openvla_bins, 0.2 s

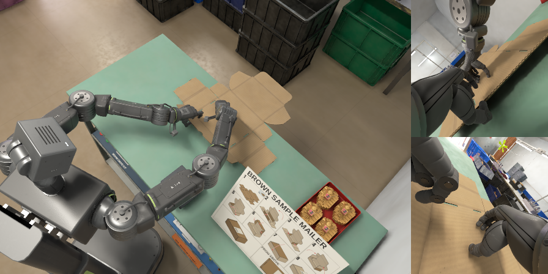R 58 -106 1507, -4 40 92, -5 -92 40, 38, tips 10 15 104, 18 66 105, 3 65 105, -10 66 102, -23 68 91. L -49 -70 1446, 23 33 92, -84 54 2, 20, tips 16 -19 87, 13 -66 92, 5 -36 63, -8 -34 56, -18 -33 50. Base. Camera 2084, 4 -48 -88

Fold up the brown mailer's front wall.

129 128 127 128 128 128 174 128 128 128 128 128 128 128 128 128 128 128 128 128 128 128 136 119 125 129 128 128 63 128 130 128 128 128 128 128 128 128 128 128 128 128 128 128 128 128 128
